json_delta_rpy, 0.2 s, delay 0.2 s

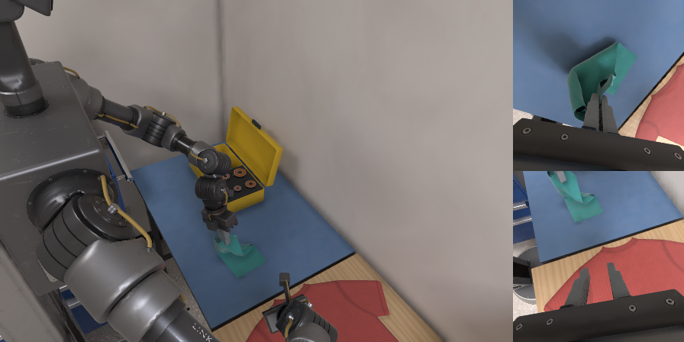R 434 -277 156, 24 57 -79, 97 -17 17, 30. L 432 32 106, 9 -22 -97, 36 -90 24, 2. Base. Camera 88 -672 1072, 41 64 -65, 85 -52 3

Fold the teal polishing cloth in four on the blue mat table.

{"left": {"position": {"x": 7.7, "y": -0.6, "z": -0.1}, "rotation": {"roll": 1.7, "pitch": 0.6, "yaw": -2.0}, "grip": 0.00}}
